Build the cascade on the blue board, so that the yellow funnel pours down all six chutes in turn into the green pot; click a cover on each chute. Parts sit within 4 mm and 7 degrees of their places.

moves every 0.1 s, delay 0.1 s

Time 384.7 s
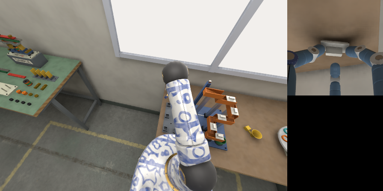C556 R563697398530588538459476588035t500472647i522516647m482510644e530577328

hold
hold
R500500500
hold
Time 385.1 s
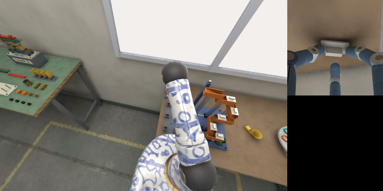C556 R563697398530588538459476588035t500472647i522516647m482510644e530577328

Ri496494497
Rt500503498i498495498m498501500
Rt500499499i502498499m494504501
R500500500t500497500i505499500m491505502
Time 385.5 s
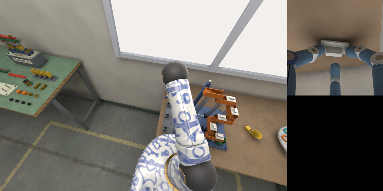C556 R563697398530588538459476588035t500472647i522516646m482511644e530577328

Ri505500500
Ri504501501
R500498500
R500492500
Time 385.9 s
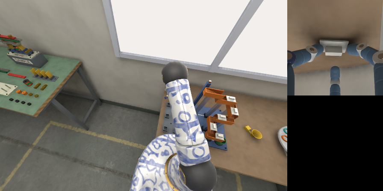C556 R563697398530588538459476588046t500469646i527516646m474515646e530577328

R500486500500501501500
R501486499500507504500
R501490500501513508500
R501493500501515509500
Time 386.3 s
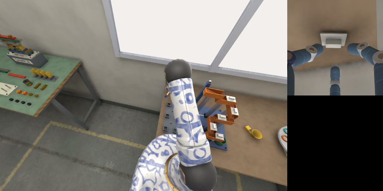C556 R563693398529588537464475590047t500469647i528516647m473515646e533573326

R501494500501515509500
R501494500500514508500
R501495500500513507500
R500495500500513507500
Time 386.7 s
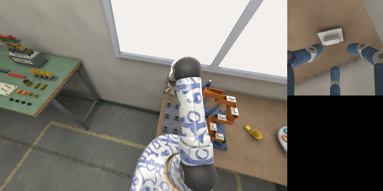C556 R563690397525592531491471595047t500469647i528516647m473515646e541570326

R500495500500513507500
R501495500500513507500
R501496500500513507500
R501496499500513506500
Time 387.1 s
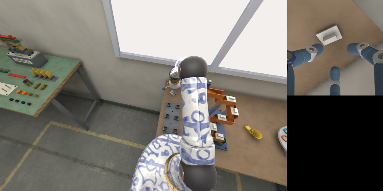C556 R563688397521594526513471595047t500469647i528516647m473515646e545569325

R501495499500513506500
R500495499499514506500
R501495499499514506500e510499499
R501495499499514506500
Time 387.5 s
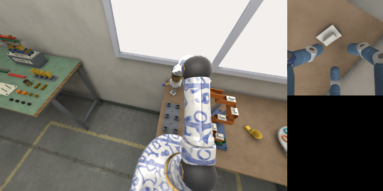C556 R563686397518596522532473591047t500469647i528516647m473515646e547569325

R501495499499513506500
R501497498499513505500
R502497498499514505500
R502498498498514505500
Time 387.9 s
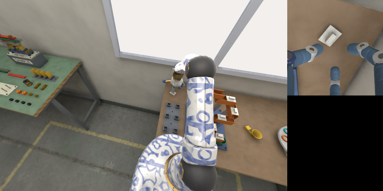C556 R563684396514598517552478582047t500469647i528516647m473515646e550569325

R502500498498514505500
R501502498498514505500
R501504498498514504500
R501504500498514504500
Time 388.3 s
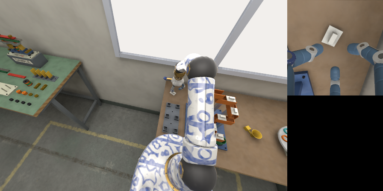C556 R564684395509599512570485570047t500469647i528516647m473515646e552570325

R500504500498514504500
R501504500498514504500
R500505500498514504500
R500505500498514503500
